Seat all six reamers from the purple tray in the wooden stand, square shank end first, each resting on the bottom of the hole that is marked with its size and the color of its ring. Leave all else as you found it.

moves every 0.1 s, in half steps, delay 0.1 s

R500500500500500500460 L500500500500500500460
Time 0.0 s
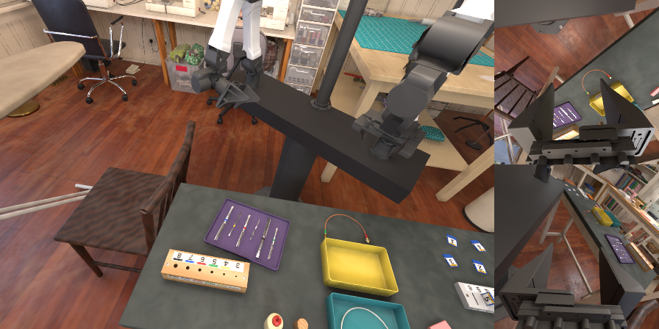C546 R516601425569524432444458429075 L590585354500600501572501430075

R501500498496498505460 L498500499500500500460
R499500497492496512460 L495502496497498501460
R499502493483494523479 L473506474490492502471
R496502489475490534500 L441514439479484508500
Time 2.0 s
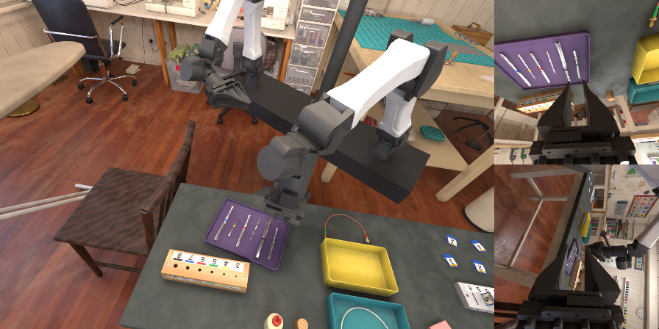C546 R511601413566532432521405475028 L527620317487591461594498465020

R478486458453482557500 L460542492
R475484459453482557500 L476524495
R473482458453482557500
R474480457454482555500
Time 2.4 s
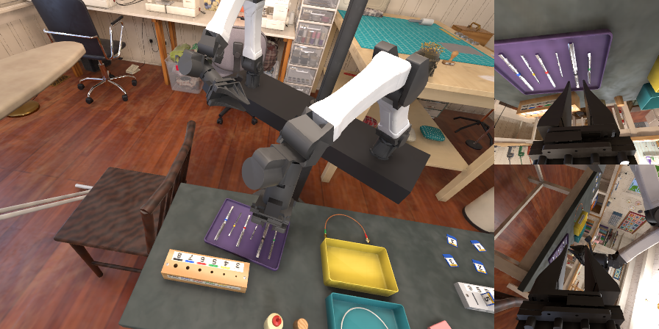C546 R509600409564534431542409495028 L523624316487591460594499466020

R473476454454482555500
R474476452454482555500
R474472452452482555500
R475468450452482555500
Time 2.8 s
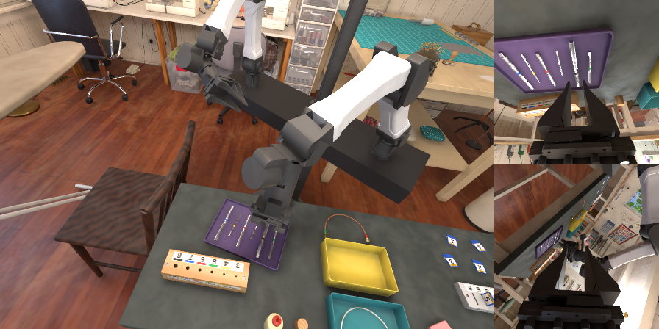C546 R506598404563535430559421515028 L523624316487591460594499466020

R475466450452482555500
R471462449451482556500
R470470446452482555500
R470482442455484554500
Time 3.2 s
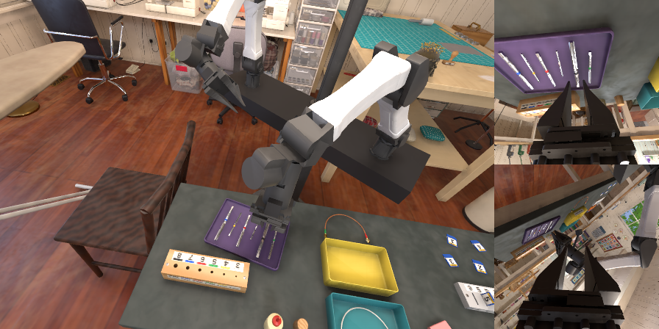C546 R503595398562534429572439533028 L523624316487591460594499466020

R471490440455484552500
R473492436457484553500
R471492435455484552500
R470490433455484554500
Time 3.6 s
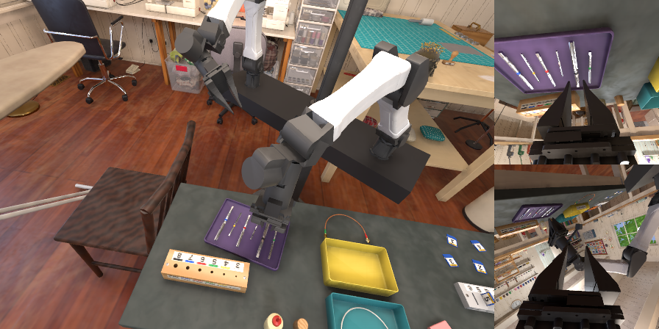C546 R501593392560534428579462548028 L523624316487591460594499466020

R472488433455484554500
R472486433453484553500
R473486432453486553500
R473486432453486553500
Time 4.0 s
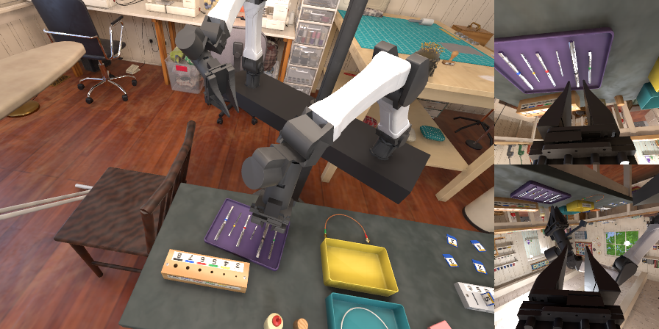C546 R498592385559532426580489559028 L523624316487591460594499466020

R474488430453486553500
R474486428453486553500
R474484428452486555500
R476482429452488555500
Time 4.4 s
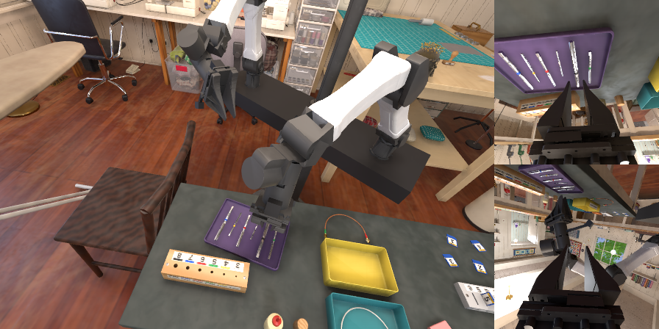C546 R496591377557530424576517563028 L523624316487591460594499466020

R478480430452488555500
R481478429453488553500
R481474429453488553500
R483472430453488553500
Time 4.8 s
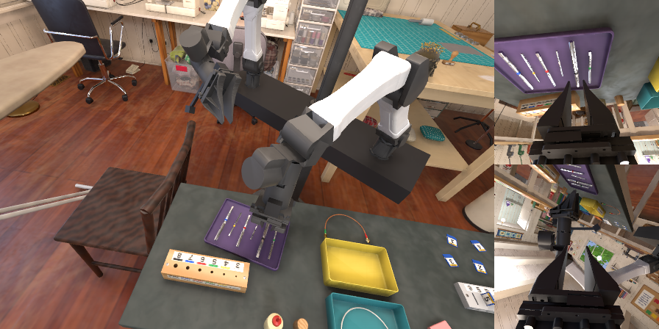C546 R494589370556528422565544562028 L523624316487591460594499466020

R486474440458490546500
hold
hold
hold
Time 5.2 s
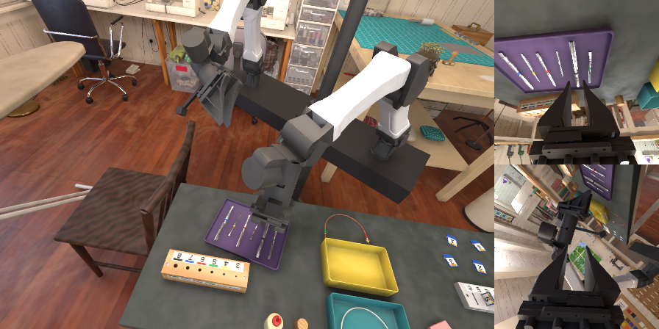C546 R493587365555525420554562557028 L523624316487591460594499466020

R494492480490500513500
R494488471482498518500
R495482460473496529500
R497476450464492538500
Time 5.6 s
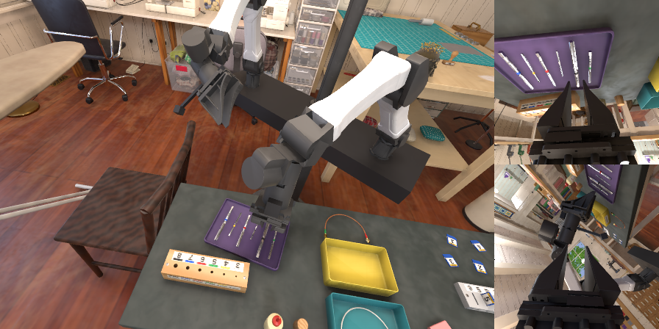C546 R493586363554524419551567554028 L523624316487591460594499466020

R497470445459492545500
R500466445454490549500
R500462445454492551500
R500458445451492552500
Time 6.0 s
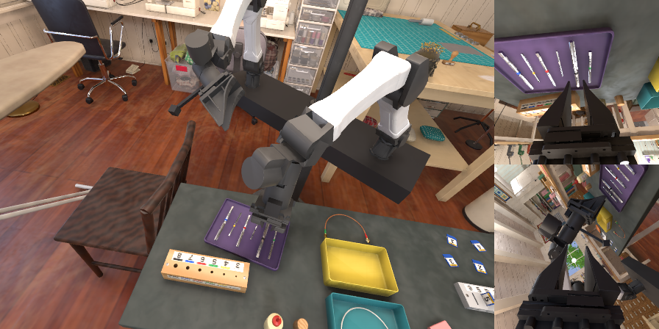C546 R494583358554521418535583544028 L523624316487591460594499466020

R502458445451494552500
R505456447451494552500
R506456450451494552500
R509454453451494552500
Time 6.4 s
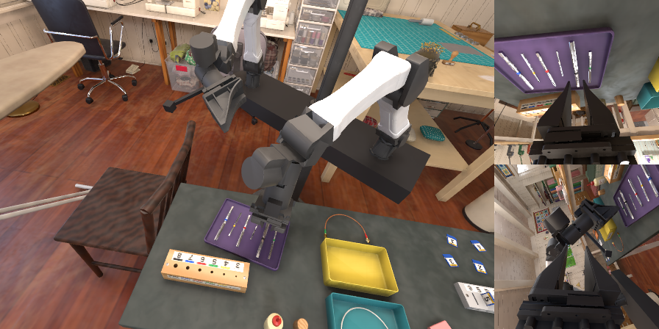C546 R495579352553517417515595528028 L523624316487591460594499466020

R510454456449494551500
R512454457449496551500
R513456459452496550500
R515460465456498546500
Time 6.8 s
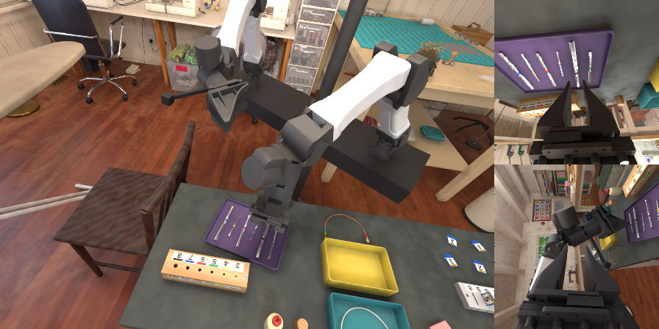C546 R496575347552511416494599510028 L523624316487591460594499466020

R515466469462498537500
R514478476472498527500
R512490479483498516500
hold
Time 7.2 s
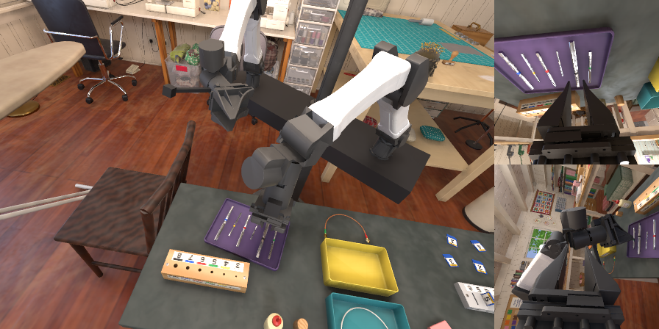C546 R498572345553508415481598497028 L523624316487591460594499466020

hold
hold
hold
L489532495495498502500
L487552494
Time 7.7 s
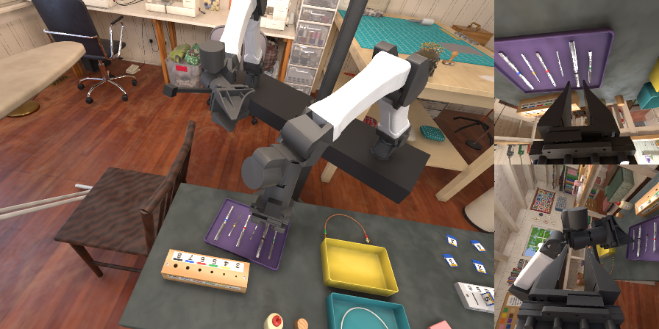C546 R499572344553508415480598496028 L523624316486591460594499466020

L492568498
L503580508
L508580515503500495500
L507568517504500495500
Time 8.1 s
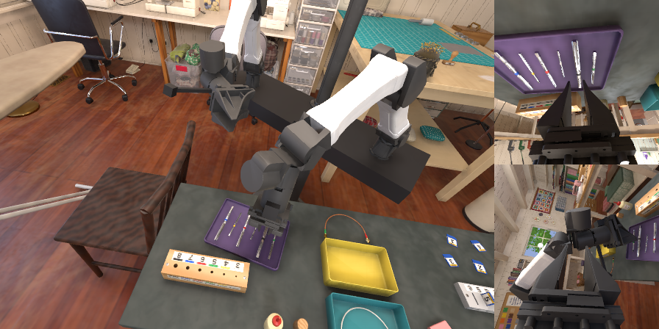C546 R499572344553508415479598496028 L522630316485590458594500466020

L506554512504500497500
L506540505
L504522502
L500508500499500502500
L498504499
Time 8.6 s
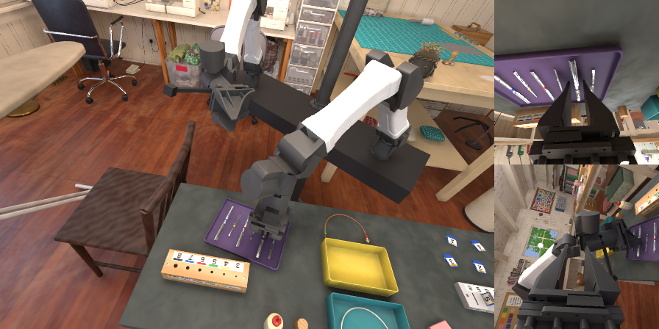C546 R499572344553507415479598496028 L523633316486590459594499466020

hold
hold
L497506501499500502480
hold
L497506501
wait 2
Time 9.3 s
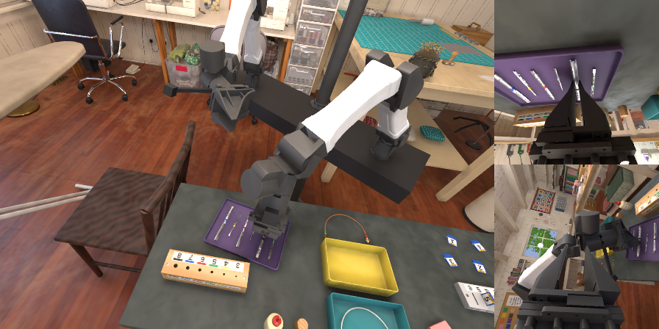C546 R499572344553507415479598496028 L523633316486590458594499466007

hold
L502468510
L504432520503504499500
L502406534508516502500
R502500490 L493380548513530506500
L479360543513542515500
L472352535512550521500
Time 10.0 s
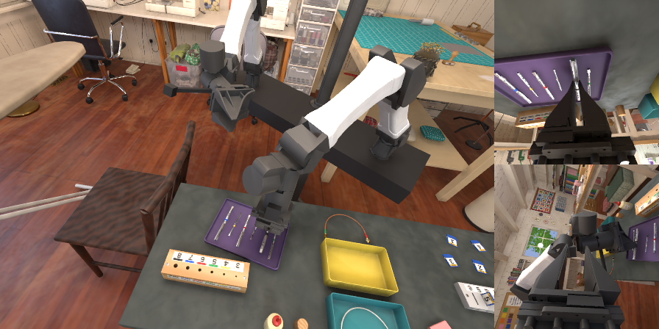C546 R499572344553507415479598496028 L524627320486592463592499462007

L473356534510554525500
L479362534510558525500
L484366539509558524500
L487366541506558525500
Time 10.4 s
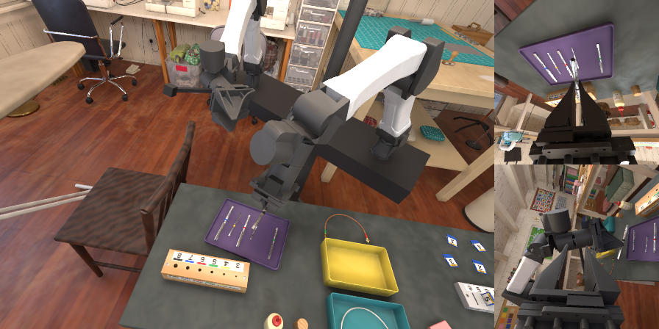C546 R499572344553507415479598496028 L521610324469591473581510442007

L493364539503558526500
L497362539500556529500
L501362536497556530500
L503364535495552529500
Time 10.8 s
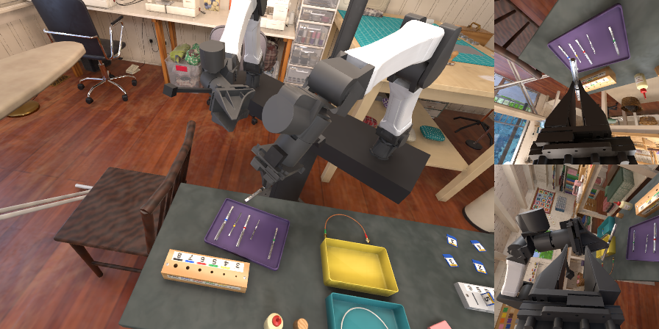C546 R499572344553507415479598496028 L519595329455588484563519425007

L505370531493548528500
L505380527492540527500
L508400520492530523500
L507420512493518519500
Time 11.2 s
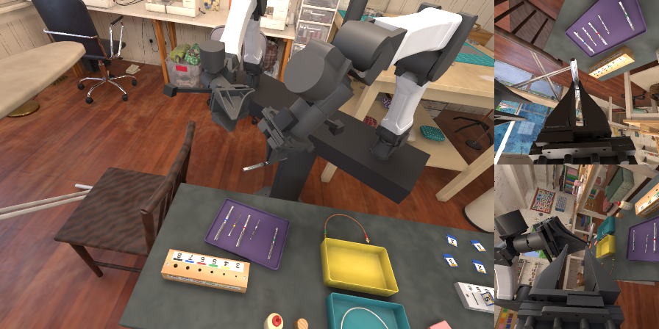C546 R499572344553507415479598496028 L519580332443582492545523413007

L507440503
L505456498495504511500
hold
hold
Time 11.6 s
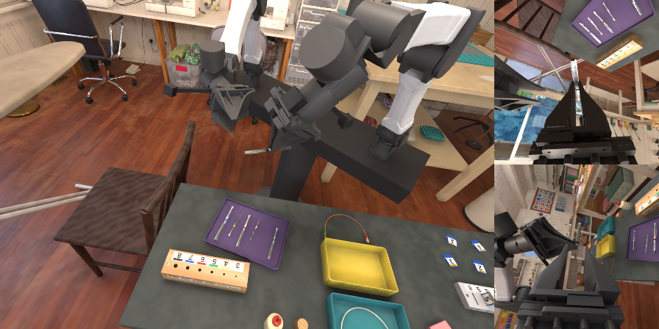C546 R499572344553507415479598496028 L519575333439579494539523411007

hold
R507514477501504503500
R512528461508506502500
R522534444
R532538433510504502500
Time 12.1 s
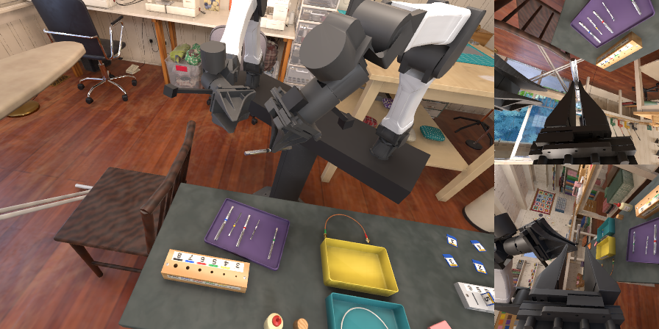C546 R500572341552508415479598496028 L519575333439579494539523411007

R535540430
R536538433
R533534440508502502500
R529530449
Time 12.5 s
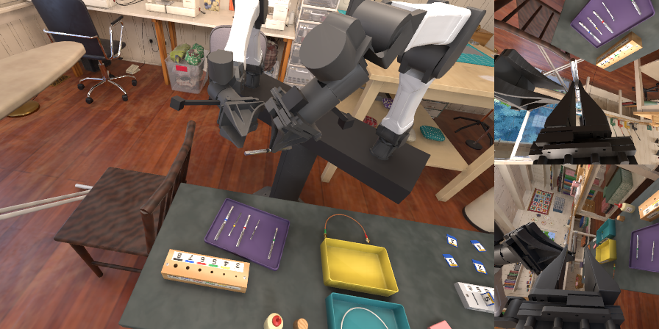C546 R505574332552509415478598497028 L519575333439579494539523411007

R525528457505500503500
R523524462
R520522467504500502500
R517520473502500501500
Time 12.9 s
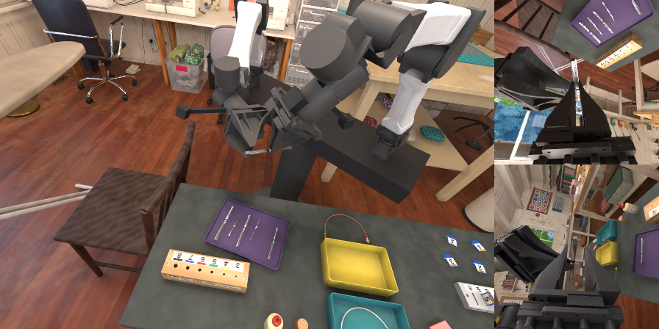C546 R509575327552510415478597497028 L519575333439579494539523411007

R512520479
hold
hold
R502516490504500502472
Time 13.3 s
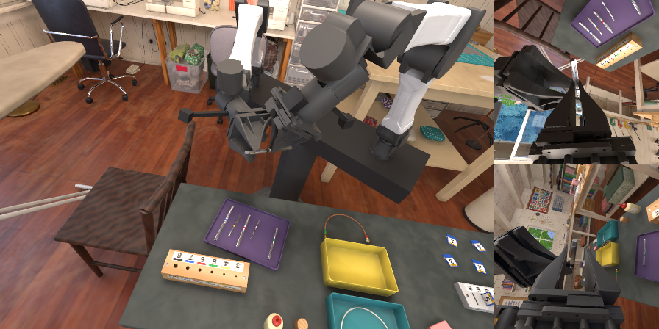C546 R510575326552509415477597497028 L519575333439579494539523411007

hold
hold
hold
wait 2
L504468502497500507517
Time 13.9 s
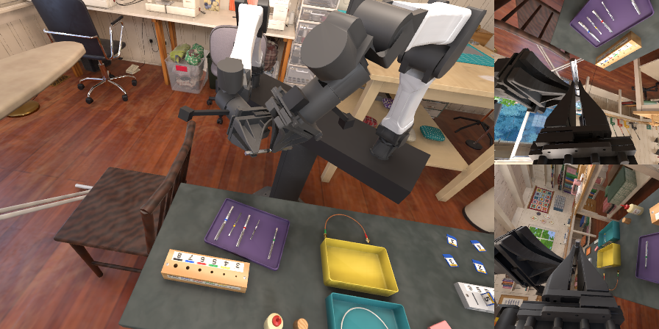C546 R510574325553508415477597495007 L519575333439579493540523411007

hold
hold
hold
R502518492503502499500 L502470501
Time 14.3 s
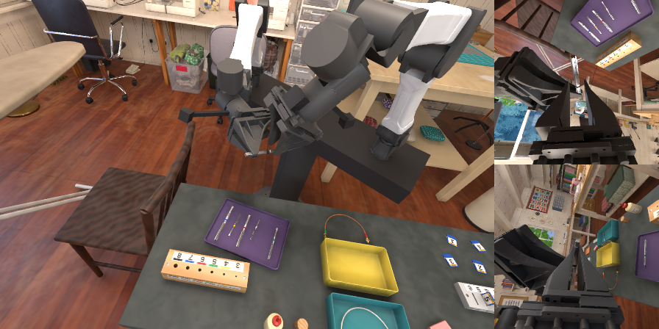C546 R510575325553510416477597497007 L519575333439579493540523411024

R501514494504502497500 L498470499496500509500
R504500495508500488500 L488466492494496517500
R506478501513500473500 L469458481492490531500
R505470503522502459500 L460454477490484544500
R504472502527506453500 L463454476489482552500
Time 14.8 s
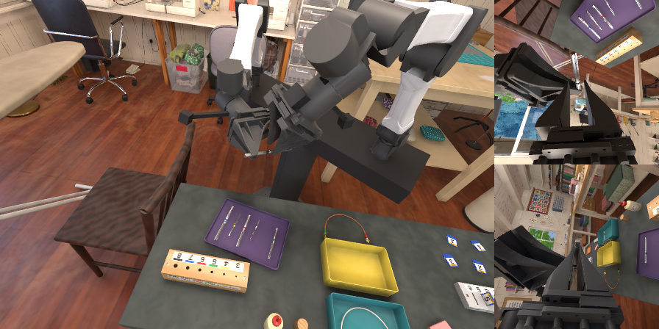C546 R510576325553510416484599502007 L517574332435575490540524412024

R501474503529510449500 L470454475488478554500
R503474504529510448500 L479452474486476553500
R503472504529512448500 L482448478486476553500
R506470505530512450500 L480446486484478552500
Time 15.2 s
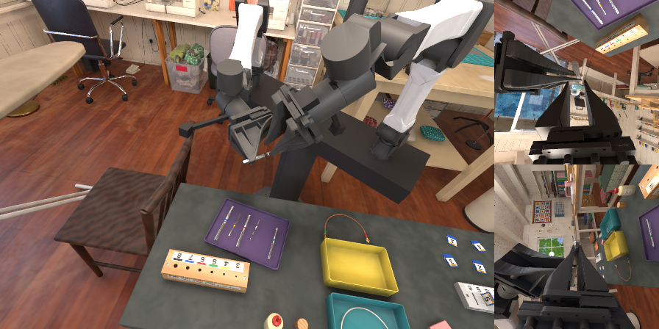C546 R510580326552512415507598519007 L516573331424562482543529415024

R508470506530514450500 L483448490485478550500
R510468507530514450500 L485450490485478550500
R512466508530516450500 L487450490483478550500
R511468510530518450500 L492450489483476550500
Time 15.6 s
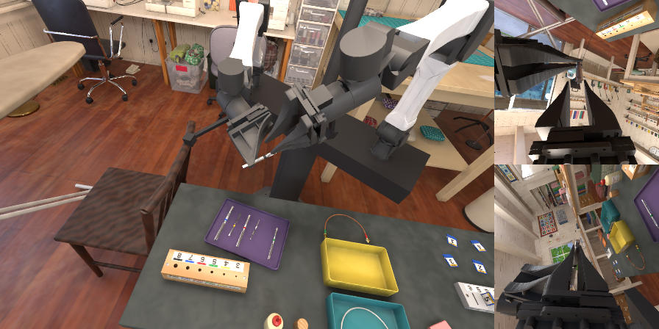C546 R510583327550516415529589534007 L516572331416547472546533417024

R512468512529518452500 L494450490483476550500
R514466513529520452500 L494448490482478551500
R515466514529520452500 L495446491480478550500
R515466514529522452500 L498444490480478550500
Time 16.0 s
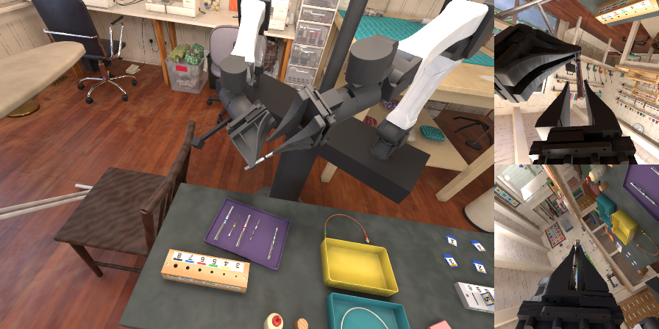C546 R511586329547520414550575544007 L517571331413531462548536420024

R517464515528522451500 L501442494480476550500
R517462515528522451500 L504440495478476551500
R517458515527522453500 L506454496479478548500
R520454514524522454500 L505482498483478541500
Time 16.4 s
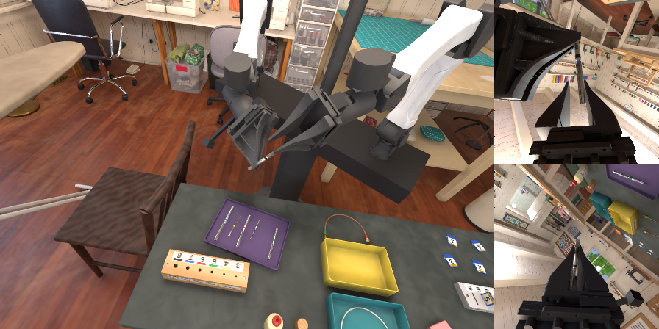C546 R513588331543524413568554549007 L517570331413513452549539422024

R519446511518518462500 L504506500488482530500
R518442509509514471500 L504520506493488519500
R516440503501508483500 L501530507498494508500
R512438499494504493500 L501534507502498501500
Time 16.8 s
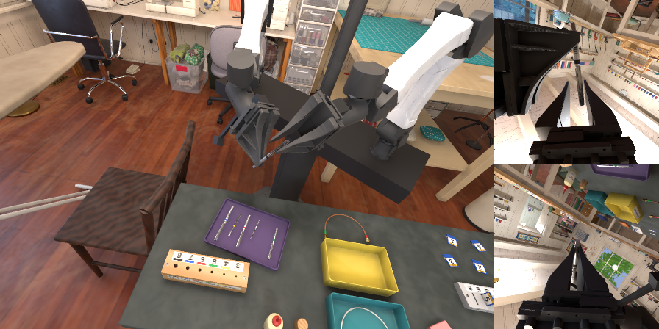C546 R515588332541527413578538549007 L518573331415503447550540423024

R508440497 L501528507504500497500
hold
L499518506
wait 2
L499518506504500497476
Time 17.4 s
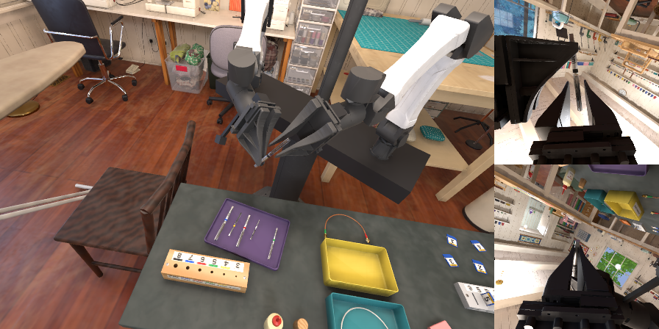C546 R515587332541527413579537549007 L519574332415504447550540423024

hold
hold
hold
hold
hold
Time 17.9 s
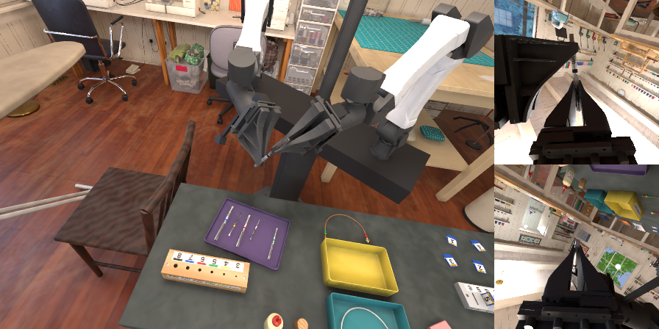C546 R515587332541527413579537549007 L519574332416504446550541424007

R506442496488500501515
hold
hold
hold
R501446507 L499522506
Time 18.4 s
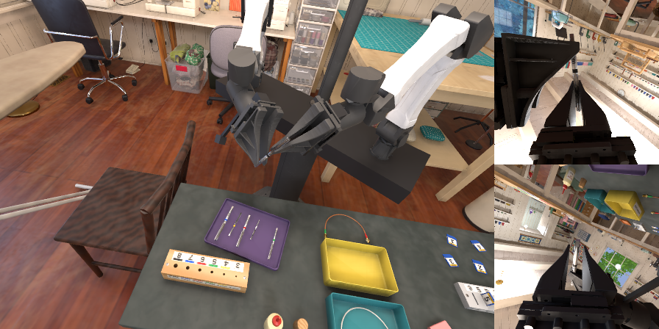C546 R515587332541527413579537549022 L519574332416504446550541424007

R492452523488496503500 L501528507502502492500
R482456538 L492536494500502482500
R475460552 L473542472499502471500
R473464552492498503500 L447548448495504460500
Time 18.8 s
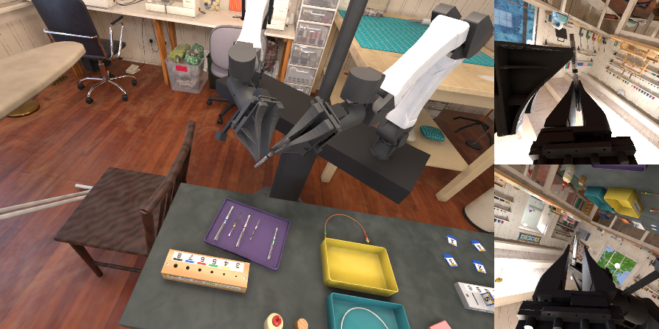C546 R514585336541526413579538549022 L518577331416507447552539424007

R472466540 L418542426492506456500
R480464528492500503500 L403542414489508457500
L402554409490508455500
L407574411491508454500
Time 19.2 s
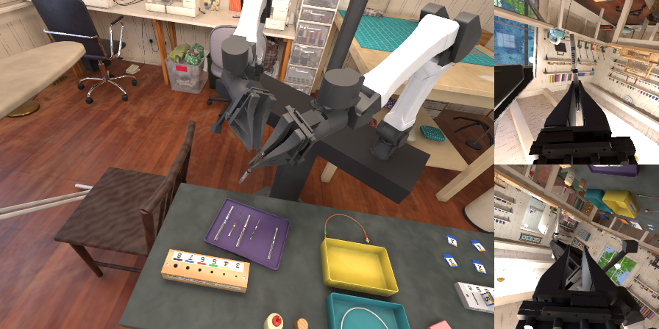C546 R510584341540527412579538548022 L504579320417517447555527421007

L412590416493510450500
L417602418493510450500
R497474505 L423610419495512451500
L433614422495512455500
